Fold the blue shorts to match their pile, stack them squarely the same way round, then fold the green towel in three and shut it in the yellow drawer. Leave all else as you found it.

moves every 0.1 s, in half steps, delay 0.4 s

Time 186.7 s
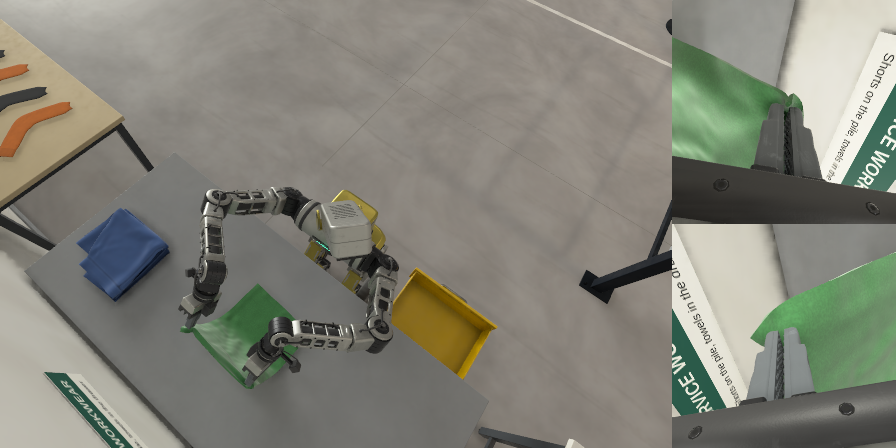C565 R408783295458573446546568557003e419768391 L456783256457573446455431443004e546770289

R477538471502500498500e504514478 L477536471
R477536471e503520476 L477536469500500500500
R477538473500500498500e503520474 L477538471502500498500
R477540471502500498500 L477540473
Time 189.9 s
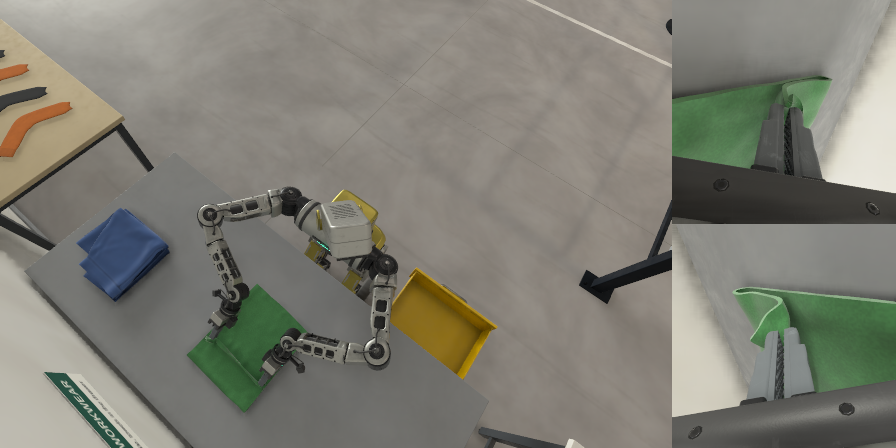C565 R409848297453564440540576550003e407794394 L457848258452564440461423449004e553798279

R504504504500504502500 L502504502
R507508511500506502500 L504510504498502500500
R511510513500506500500 L504512504
R509510513500506500500 L504510502
R505506507 L504506500
R502502502500502500500 L502502500
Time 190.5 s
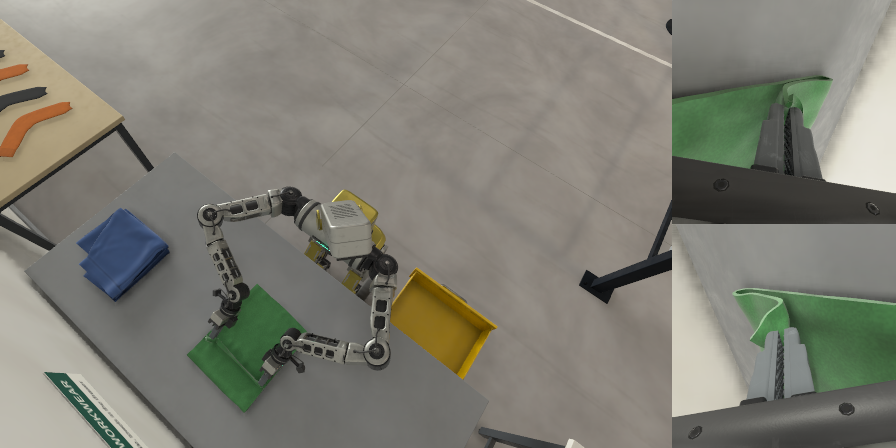C565 R410849298451564441541577549003e407795393 L458849259452564440460423450004e554798278

L500500500500500498500
hold
hold
R500500500500500500531 L500500500500500500531
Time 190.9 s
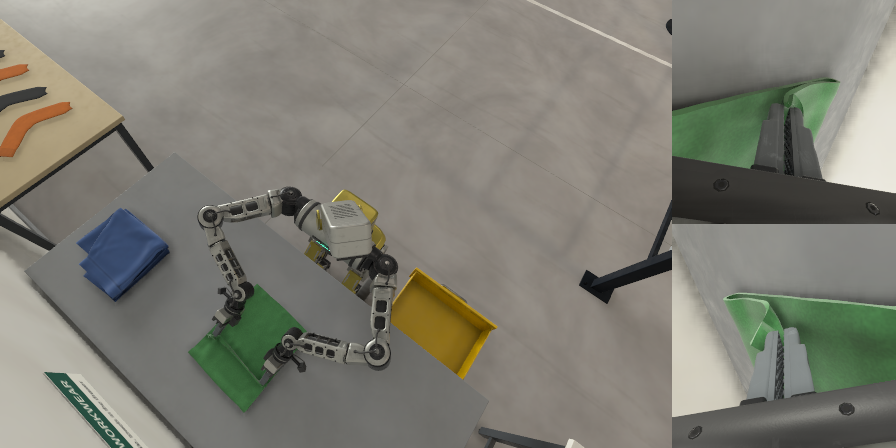C565 R412850300449564443542577548003e407795393 L458850259452564440460423450004e554799278

hold
hold
hold
R502506502 L502506502
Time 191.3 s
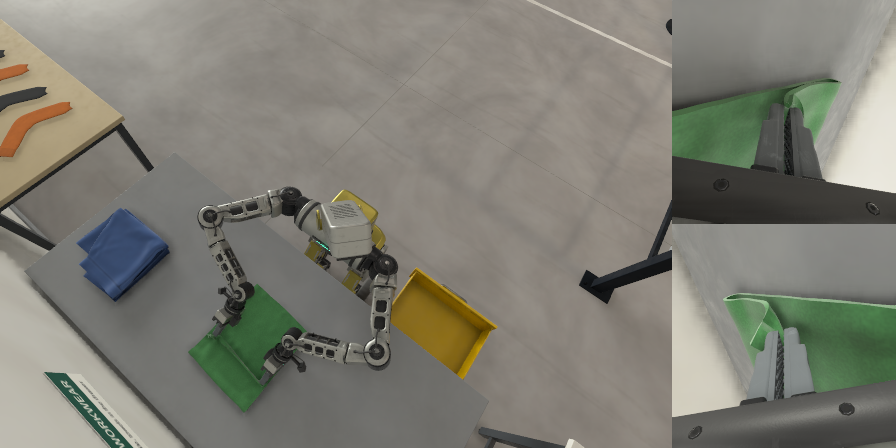C565 R412850300449564443543577548003e407795393 L458850259452564440459423450004e554799278

R507500509502500498500e502490500 L507502509502500498500
R514494518504500496500 L514496518504500496500
R521486527507500495500 L521486527507498495500
R527478531507500493500 L526478533509498495500
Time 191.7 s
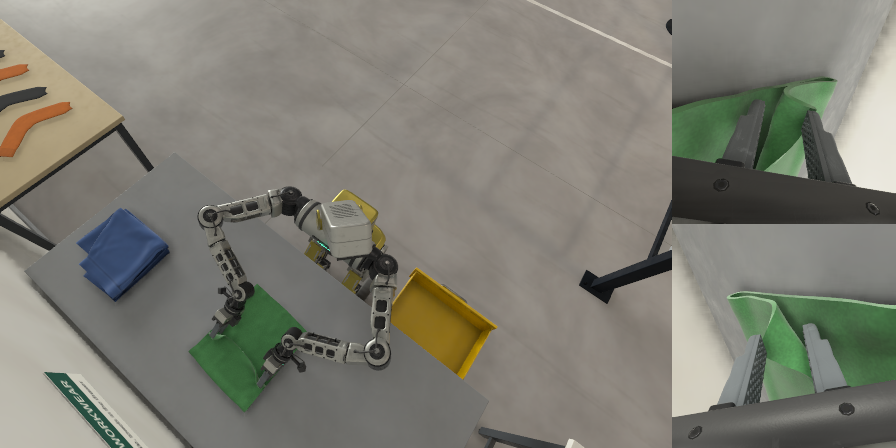C565 R412849300449564442542577548033e407795393 L458849259452564440460423451034e554799278

R530474538511500489500 L532476540513500491500e520472502
R533476542518500486500 L535476542518500486500
R535474544520500482500 L535474544522500482500
R537474547522500480500 L535474546524500483500
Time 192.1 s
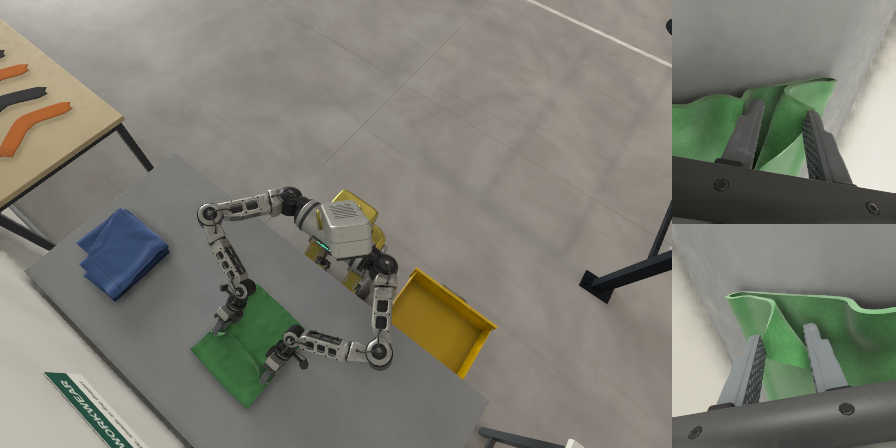C565 R415847304451567445544574550034e407792396 L462847263454567442458426448034e557796278

R539476549522500480500 L535474544524500483500
R539478549522500480500e505476513 L535476544524500481500
R539482547522500480500e505478511 L537482545524500481500
R539488547525500479500e501486510 L537488545524500481500
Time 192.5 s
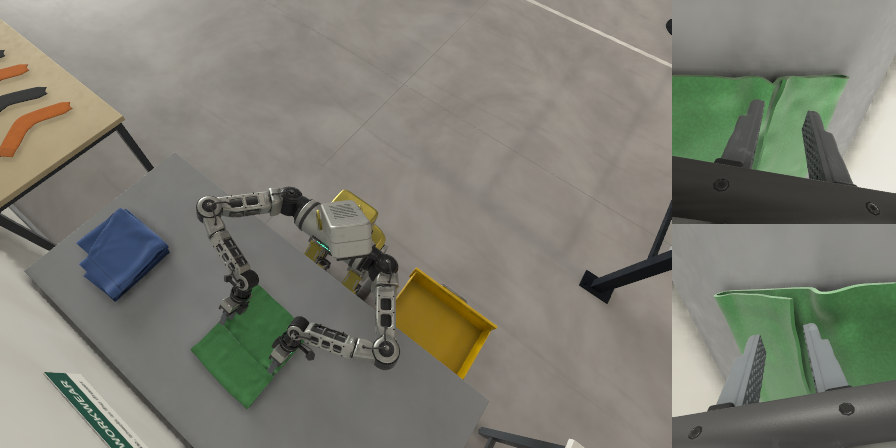C565 R423841314459579454552562559034e407787400 L469841273462579452451439438035e560790279

R537496547525500479500 L535496544524502481500
R535502544522500480500 L535502544525502479500
R535512544522500480500 L535510542525504479500
R533516542524500481500 L534516540522504480500e498502500
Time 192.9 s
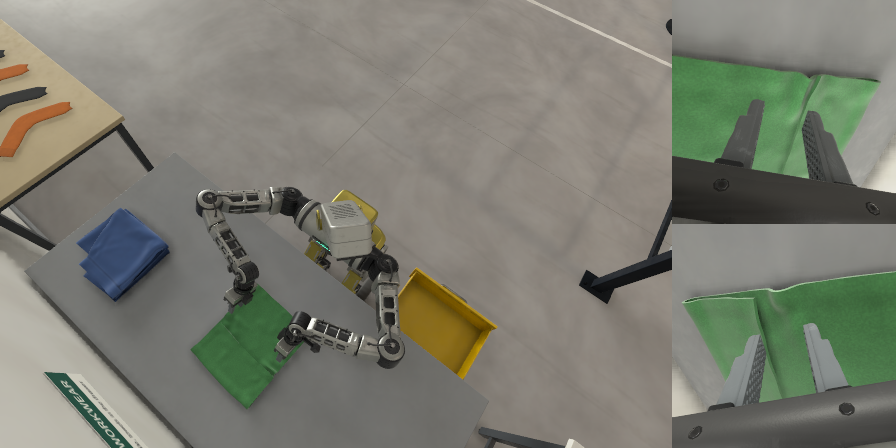C565 R432837326474592471561539569034e407783402 L479837284475592470443461428035e562786280

R530520538522500480500 L530522536520504482500e500506498
R526522533520502482500 L527522531520504484500e498508498
R521520527516502486500 L521520527516502488500
R516516518511500491500 L516516520511502489500
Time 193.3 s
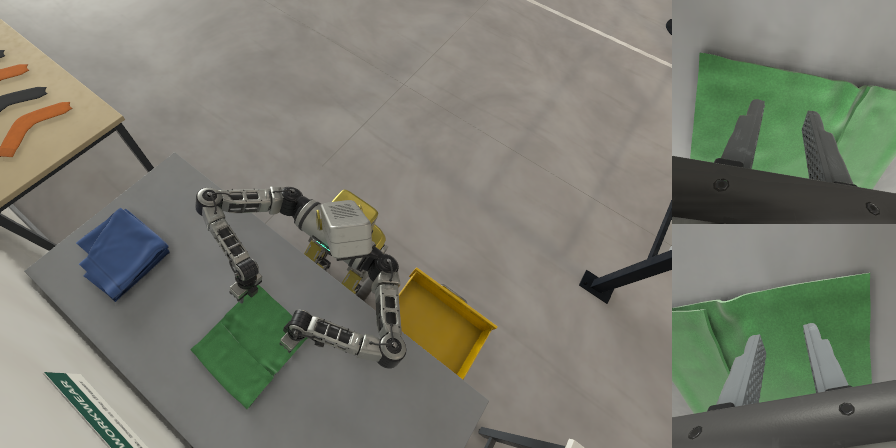C565 R440838335488598487565517574034e407783403 L486838293489599487437483424035e562787280

R509510511 L509510511
R502504504502500498500 L504504502502500498500
R500500500
hold
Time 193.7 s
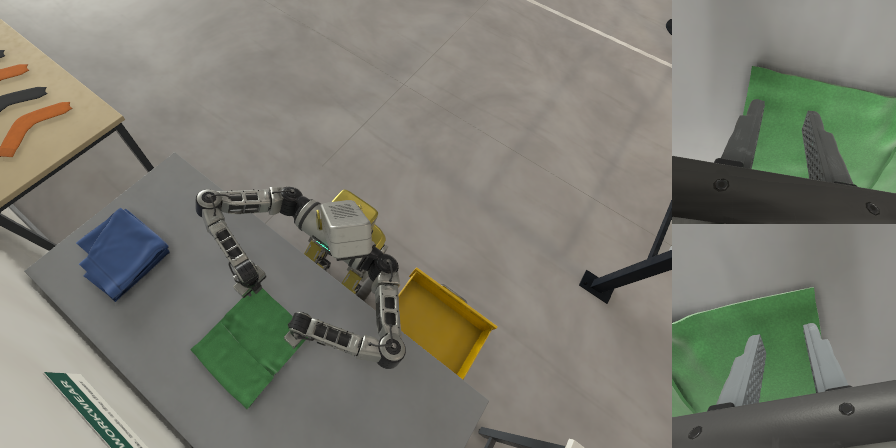C565 R445843341499600499567502575034e406786402 L491843299499600499434499425035e561788280

R500502500 L498502500
R500514500 L498514500
R500528498 L500526500
R500534498 L500532500
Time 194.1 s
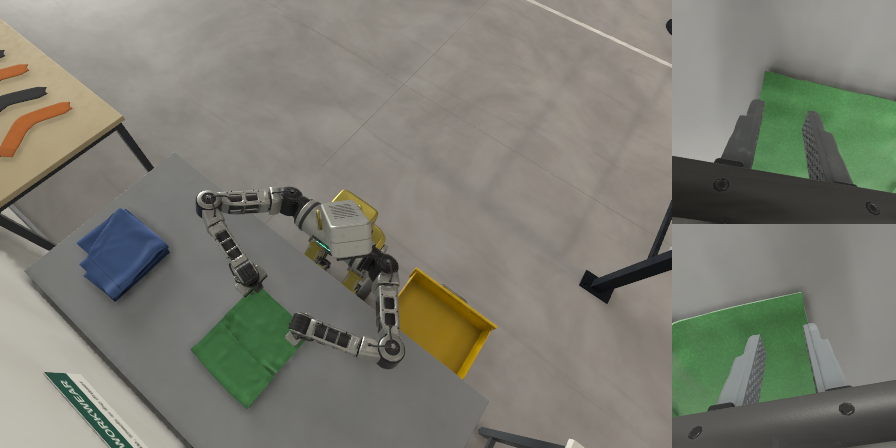C565 R445843342500600500566500575034e406786402 L492843300500600500434500425035e561789279

R502532500 L500532500
R500532500 L500532502500502500500
R500530498e498508498 L500532502
R500518500e500502498 L498520500
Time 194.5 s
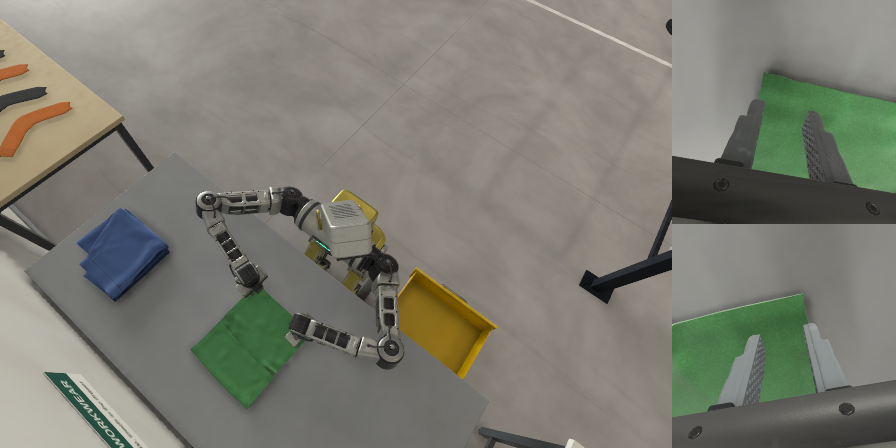C565 R445847341500600500567500575034e406788401 L492847300500600500434500425035e561791279

R500506500 L500506500
hold
hold
hold
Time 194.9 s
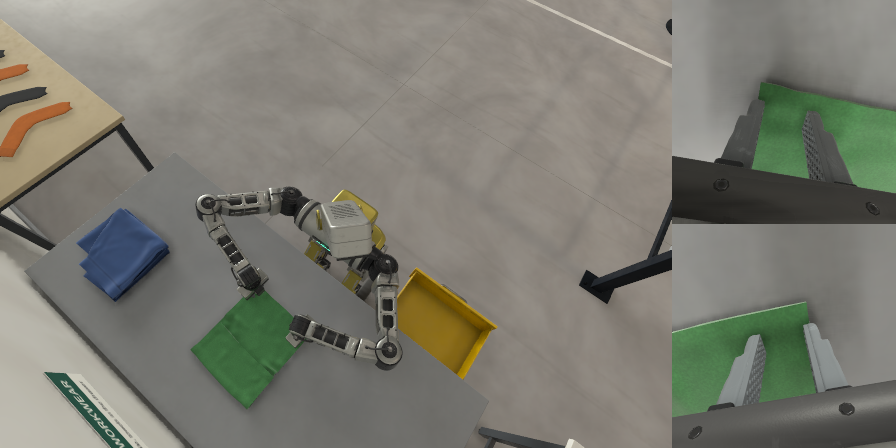C565 R445854341500600500566500575034e406790401 L492854300500600500433500425034e560794278

R500504500 L500506500
R500508500 L500510500
L500512500
L500512500
hold
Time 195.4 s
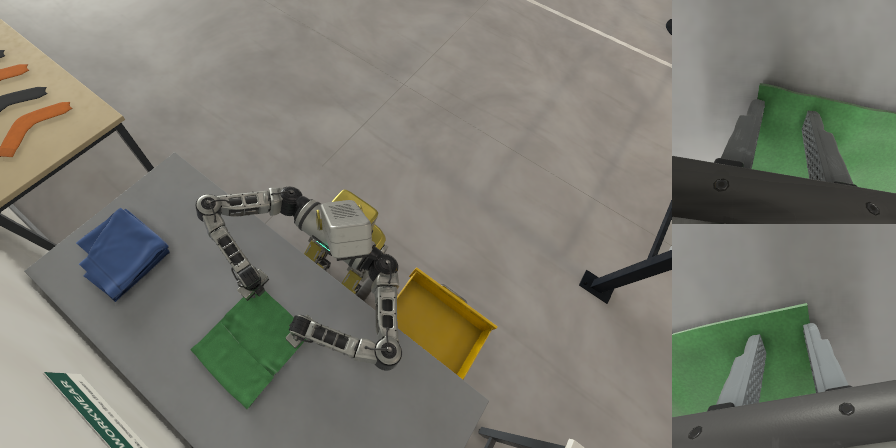C565 R446854341500600500567500575034e405791401 L492854300500600500433500425034e560794278

R500508500 L500510500
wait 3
R500506500500500498490 L500510500502500498490
R500506500500500498490 L500510500502500498490
R500508500502500500490 L500510500500500500490
R500506500502500500490 L502510500500500500490
R500506500500500500490 L502510500500500498490
R500506500500500498491 L500510500500500498492
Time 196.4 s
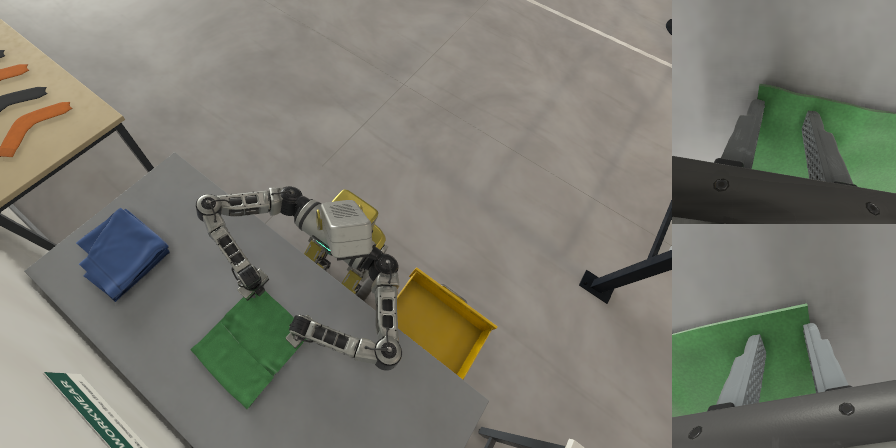C565 R446854341500600499567501575025e405791401 L491854300500600500434500425026e560794278

R500506500502500498492 L500510500502500498492
R500508500502500500495 L502510500502500500495
R500508502500498500495 L502510500500500500495
L502510500500500498500
